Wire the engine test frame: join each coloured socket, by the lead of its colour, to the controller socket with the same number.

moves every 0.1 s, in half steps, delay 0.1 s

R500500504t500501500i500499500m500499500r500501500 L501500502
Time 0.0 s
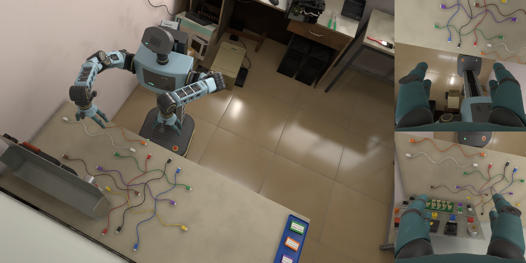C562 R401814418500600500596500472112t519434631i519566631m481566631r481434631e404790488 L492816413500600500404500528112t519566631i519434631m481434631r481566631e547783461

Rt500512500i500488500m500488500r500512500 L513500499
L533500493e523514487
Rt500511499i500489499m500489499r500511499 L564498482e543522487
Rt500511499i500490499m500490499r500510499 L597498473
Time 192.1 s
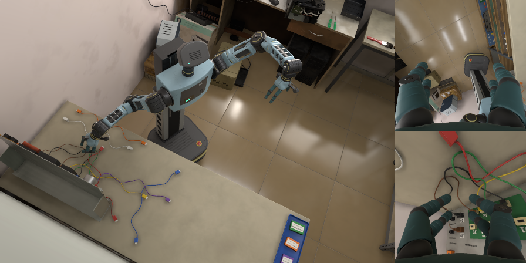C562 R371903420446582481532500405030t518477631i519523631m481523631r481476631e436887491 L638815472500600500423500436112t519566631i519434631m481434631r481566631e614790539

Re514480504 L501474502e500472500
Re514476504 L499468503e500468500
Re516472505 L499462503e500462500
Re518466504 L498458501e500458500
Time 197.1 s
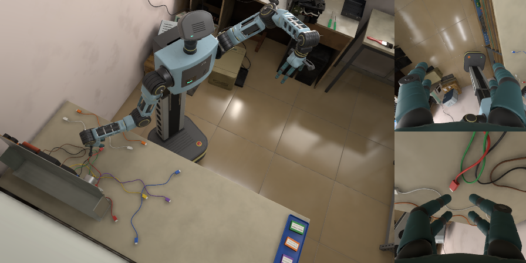C562 R384909430498596527400497504030t518477631i519523631m481523631r481476631e453857450 L638771472500600500423500436112t519566631i519434631m481434631r481566631e614745539

R521508509488570500500
R518508508488566500500
R515506506490554499500
R512504505493540499500
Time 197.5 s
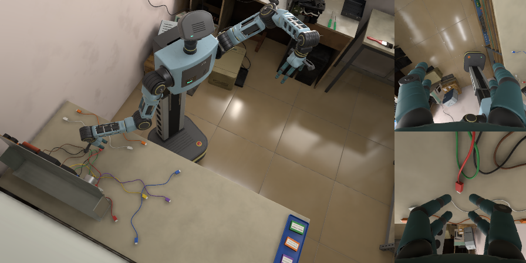C562 R388911431508598519410499544030t518477631i519523631m481523631r481476631e455857446 L638771472500600500423500436112t519566631i519434631m481434631r481566631e614745539

R506502503496524500500
hold
hold
hold
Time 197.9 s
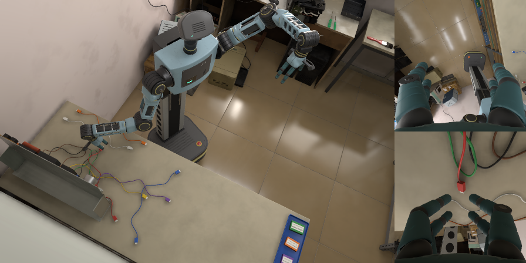C562 R389911431511598515417500556030t518477631i519523631m481523631r481476631e457857444 L638771472500600500423500436112t519566631i519434631m481434631r481566631e614745539

hold
hold
R499498503
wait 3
R500506504506498506500
R501514506510496513500
R504526507517490522500
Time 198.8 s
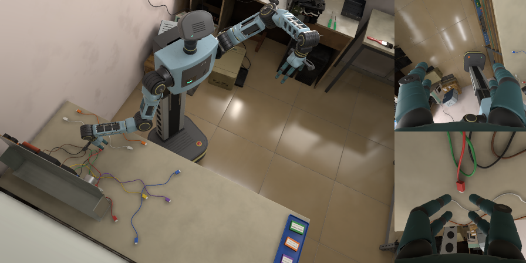C562 R389912432509598517417498555030t518477631i519523631m481523631r481476631e457857444 L638771472500600500423500436112t519566631i519434631m481434631r481566631e614745539

R506538506522488531500
R506546506523486533500
R506552506519488530500t500504500i500496500m500496500r500504500
R505550504514492520500
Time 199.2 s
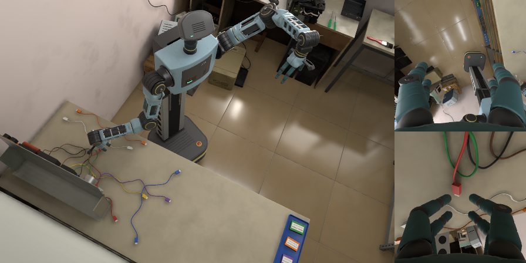C562 R389918433491595529416477548030t518477631i519523631m481523631r481477631e463859447 L638771472500600500423500436112t519566631i519434631m481434631r481566631e614745539

R502542503507496512500i500496500r500504500
R499528503t500504500i500496500m500496500r500504500
Ri500496500r500504500
Rt500504501i500496501m500496501r500504501
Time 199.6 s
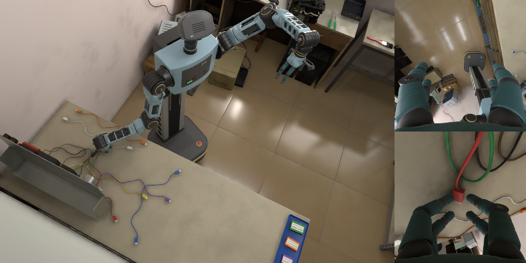C562 R390925433483593533416469545020t518482631i519518631m481518631r481482631e466860449 L638771472500600500423500436112t519566631i519434631m481434631r481566631e614745539

R500502500t500504501i500496501m500496501r500504501
Rt500502500i500495500m500496500r500504500
Rt500499500i500500499m500495500r500506500
Rm500495500r500506500
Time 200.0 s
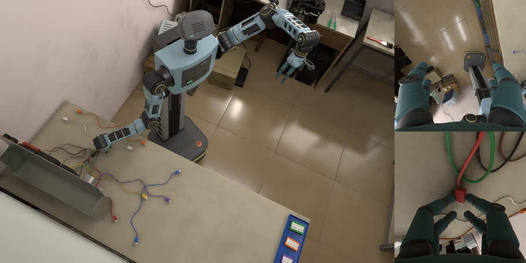C562 R390925433483593533416469545015t518485631i519516632m481514631r481486631e466860449 L638771472500600500423500436112t519566631i519434631m481434631r481566631e614745539

R499502503m500495500r500505500
Rm500495500r500506500
R499498503501500497500m500495500r500505500
R498492501500502491500t500502499i500499500m500499499r500502499
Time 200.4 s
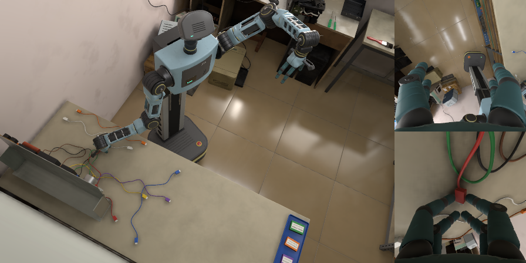C562 R390925433483593533416469545017t518484631i519517631m481508631r481493631e466860449 L638771472500600500423500436112t519566631i519434631m481434631r481566631e614745539

R497482502499502482500t500507498i500492497m500493496r500507496
R492470502497504470500i500491497m500492496r500508496
R490460503494502457500t500506498i500491497m500491496r500509496
R490462503495502455500t500504499i500493498m500490496r500510496
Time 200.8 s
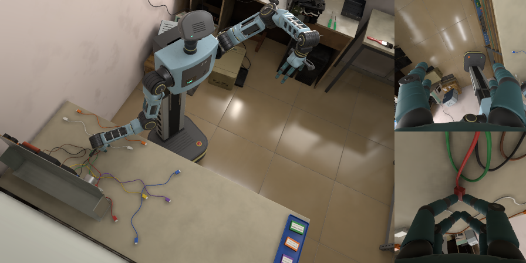C562 R389922433494594532414479546004t518490630i519510629m481507630r481495630e462859447 L638771472500600500423500436112t519566631i519434631m481434631r481566631e614745539

R492470502495502459500t500501502i500501503m500497501r500501501
R496482500499502473500t500500502i500502503
Rt500502501i500501502
Rt500504500i500497501
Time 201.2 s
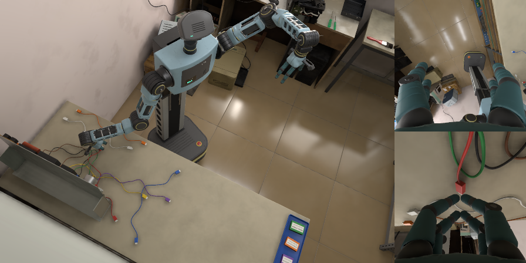C562 R389917433515594530412499547001t518492631i519509630m481507632r481493632e452855444 L638771472500600500423500436112t519566631i519434631m481434631r481566631e614745539

Rr500503499
Rt500499500i500501500m500502499r500498499
Rt500489500i500509500m500511499r500490499
Rm500510499
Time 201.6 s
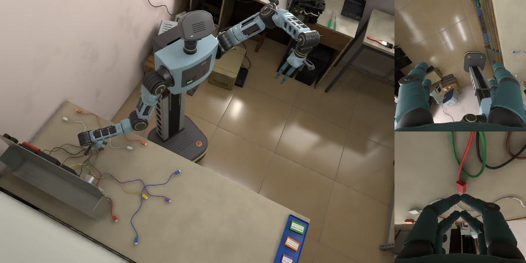C562 R389917433516594531412499548000t518493631i519509631m481508632r481492632e451855443 L638771472500600500423500436112t519566631i519434631m481434631r481566631e614745539

hold
hold
hold
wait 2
R500498500504500507500
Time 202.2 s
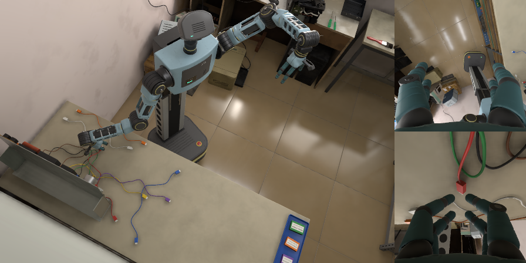C562 R389917433516594531412499548018t518483631i519517631m481517631r481483631e451855443 L638771472500600500423500436112t519566631i519434631m481434631r481566631e614745539

R501498497509498516500
R503498494515496531500
R504498491521496541500
R508502491523496545500
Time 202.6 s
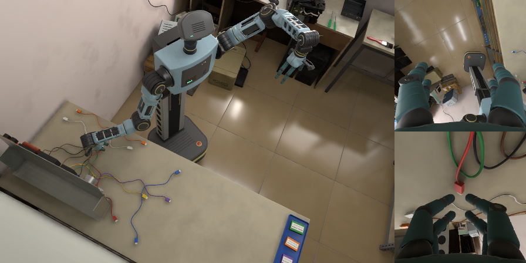C562 R389917433505593536412487546018t518483631i519517631m481517631r481483631e454856444 L638771472500600500423500436112t519566631i519434631m481434631r481566631e614745539

R508506493522496543500
R507520501515496531500
R507530508
R505534509
